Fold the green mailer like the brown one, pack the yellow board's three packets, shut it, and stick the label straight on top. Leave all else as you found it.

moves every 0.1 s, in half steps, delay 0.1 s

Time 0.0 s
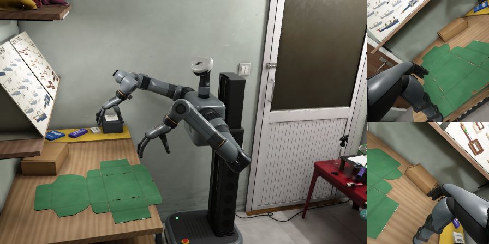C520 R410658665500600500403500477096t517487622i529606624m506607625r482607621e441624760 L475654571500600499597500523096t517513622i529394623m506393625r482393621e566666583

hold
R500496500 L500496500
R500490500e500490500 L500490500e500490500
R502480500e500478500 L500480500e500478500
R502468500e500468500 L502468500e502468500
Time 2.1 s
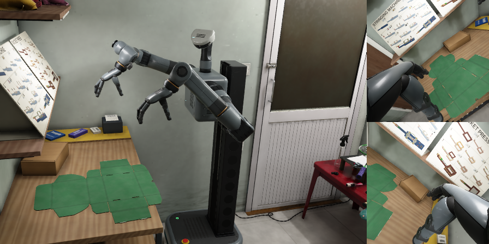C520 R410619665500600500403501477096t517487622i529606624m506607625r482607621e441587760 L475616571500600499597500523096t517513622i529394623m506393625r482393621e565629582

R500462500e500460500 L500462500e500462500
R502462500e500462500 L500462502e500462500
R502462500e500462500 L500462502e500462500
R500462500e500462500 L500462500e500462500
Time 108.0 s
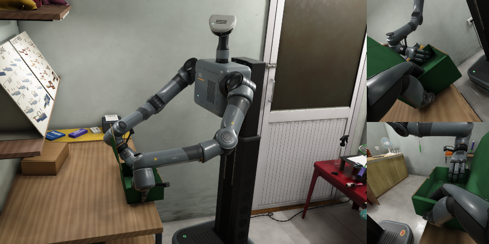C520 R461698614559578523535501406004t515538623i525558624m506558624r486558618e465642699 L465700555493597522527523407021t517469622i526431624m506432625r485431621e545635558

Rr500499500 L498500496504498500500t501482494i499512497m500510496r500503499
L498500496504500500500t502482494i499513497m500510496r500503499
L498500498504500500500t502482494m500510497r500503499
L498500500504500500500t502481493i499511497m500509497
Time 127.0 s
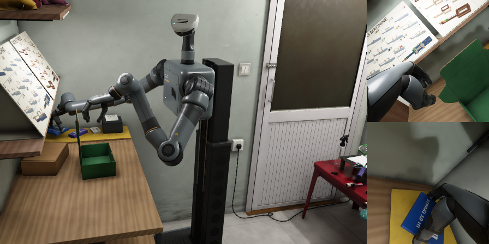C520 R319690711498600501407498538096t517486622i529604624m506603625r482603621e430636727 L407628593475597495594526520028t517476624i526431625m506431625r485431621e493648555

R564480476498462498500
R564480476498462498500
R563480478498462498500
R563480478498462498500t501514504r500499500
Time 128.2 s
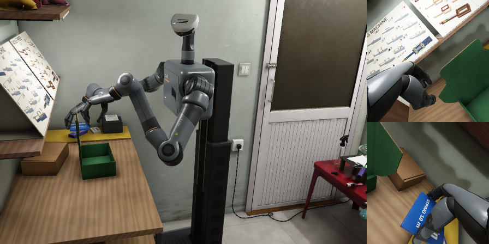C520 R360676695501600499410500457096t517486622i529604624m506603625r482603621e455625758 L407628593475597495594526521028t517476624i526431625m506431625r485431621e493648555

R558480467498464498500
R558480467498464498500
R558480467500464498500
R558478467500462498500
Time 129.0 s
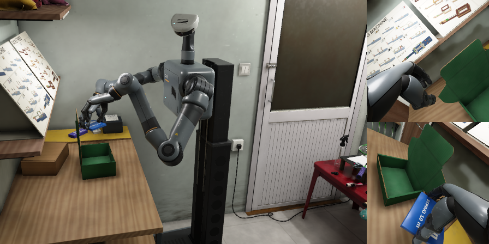C520 R385668681502600499447501415096t517486622i529604624m506603625r482603621e459613765 L407628593475597495594526521028t517476624i526431625m506431625r485431621e493648555

R528516436498464500500
R522524427498464500500
R520528427498462500500
R518530425498464502500
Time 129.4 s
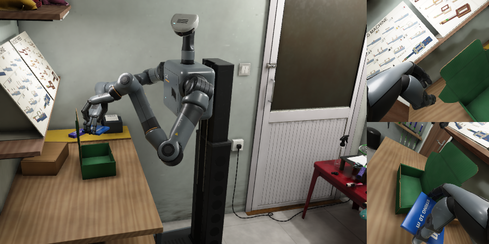C520 R392670668503600500472501404096t517486622i529604624m506603625r482603621e452617761 L407628593475597495594526521028t517476624i526431625m506431625r485431621e493648555

R520530425498464502500t499514503i500495501r500498501
R520528425498464502500
R520528425498464502500
R518528427498464502500
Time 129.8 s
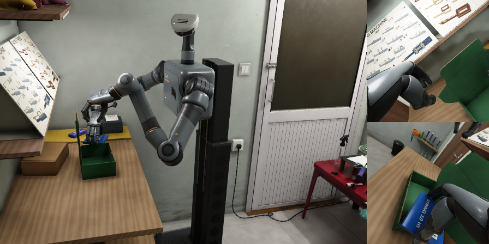C520 R397677651502600499499499400096t517486622i529604624m506603625r482603622e442626750 L407628593475597495594526521028t517476624i526431625m506431625r485431621e493647555

R518530427498464502500
R518536435498468502500
R515544447498474500500
R508556468498486500500t501514504i501495502r499499500
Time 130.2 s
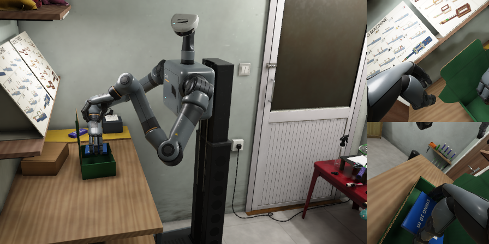C520 R401684636501600499526499403096t517486621i529603624m506603625r482603622e434633737 L407628592475597495594526521028t517476624i526431625m506431625r485431621e493647555

R503566488
R502566500
R502554502
R500534502
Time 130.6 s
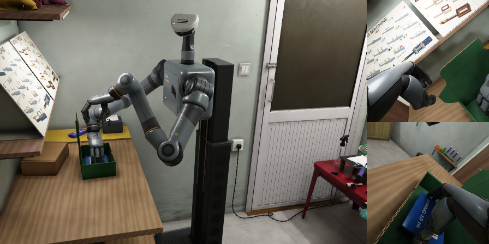C520 R402697632501600498532498405096t517486622i529604624m506603625r482603621e434638731 L407628592475597495594526521028t517476624i526431625m506431625r485431621e493648555

R500518500t500510503i500496501m500495500
R498508500t500503501i500499500m500498500
Rt500501500i500501500m500501500r500501500
Rt500500499i500502499m500502500r500502500
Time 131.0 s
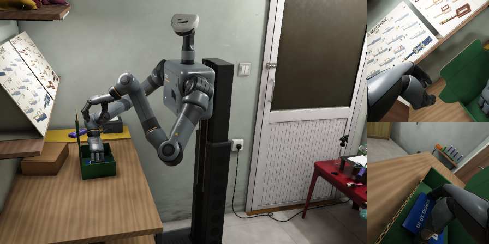C520 R402702632501600498532498405096t517485621i529603624m506602625r482603621e435640730 L407628592475597495594526521028t517476624i526431625m506431625r485431621e493647555

Rt500498499i500503499m500503500r500503500
Ri500503499m500503500r500503499
Rt500495497i501509496m500509497r499507497
Rt500492496i501513492m500514493r499511494
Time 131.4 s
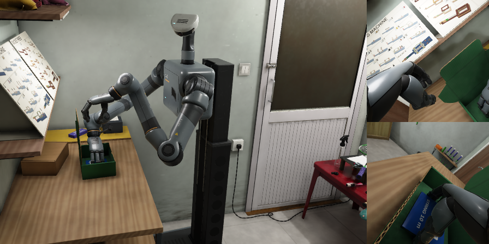C520 R402702632501600497532497405096t517482620i529605624m506605625r482606621e435640730 L407628593475597495594526521028t517476624i526431625m506431625r485431621e493648555

Rt500495497i501508495m500515492r499509495
Ri501506496m500507496r499506496
R502498500500498500500i500502499
Ri500501499m500498501
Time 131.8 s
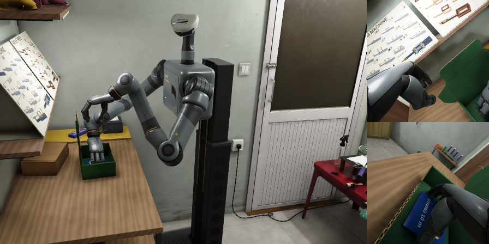C520 R402703632501600498532498405096t517477617i530615618m506620617r481616616e435640730 L407628592475597495594526521028t517476624i526431625m506431625r485431621e493648555

R500500500
hold
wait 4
R502498502
hold
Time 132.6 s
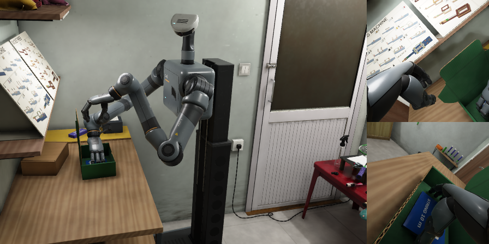C520 R402703632501600498532498405096t517477617i530616617m506618618r481617615e435640730 L407628593475597495594526521028t517476624i526431625m506431625r485431621e493648555

hold
R500500500
hold
R500476500
R500432500
R500404502500502500500
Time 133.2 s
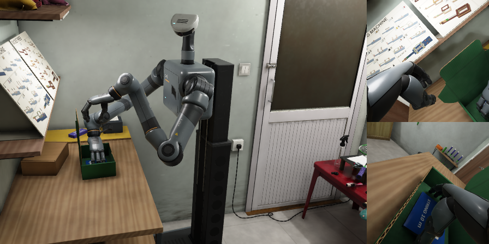C520 R402701632501600498532498405096t517477617i530616617m506618618r481617615e435639731 L407628592475597495594526521028t517476624i526431625m506431625r485431621e493648555

R500404506500504500500
R497426518500512500500t500505503i499495504m500494504r501495503
R494462538500524500500t500511505i499490506m500489506r501489506
R491488554500534498500t500511505i499488506m500488505r501489506
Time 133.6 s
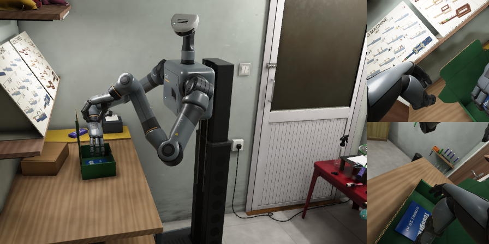C520 R402682634500600497528498404096t517477617i530616618m506617619r481616615e433633736 L407628592475597495594526521028t517476624i526431625m506431625r485431621e493648555

R489496557500536500500t500506503i498485505m500488503r501489504
R489496557500536500500i499489502m500489501r501490501
R489494557500536500500t500501501i499492501m500489501r501488500
R489494555500536500500t500506502i499495500m500488500r501489500
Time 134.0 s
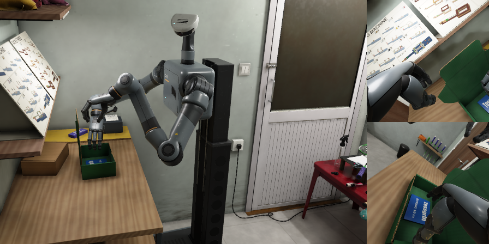C520 R399680646500600498502498400096t517487622i528600625m506602624r482602621e442629747 L407628593475597495594526520028t517476624i526431625m506431625r485431621e493648555

R489496557502536500500t500511502i499494500m500495500r500495500
R489496557502536500500t500513501m500495500r500495500
R489496557500536500500t500512500i500495500
R487498555500536500500t500502500m500497500
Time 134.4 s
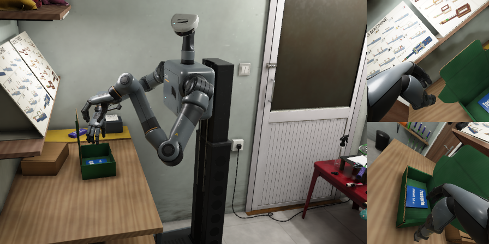C520 R396678658499600498475498403079t517497624i528592625m506592624r483593621e451625756 L407628593475597495594526521028t517476624i526431625m506431625r485431621e493648555

R481500555500536500500t500501500m500499500
R475500553500536500500t500502500i500499500
R469502552502536500500t500509500i500496500m500499500e536510508
R465504550502536500500t500503500i500499500m500499500e530516502
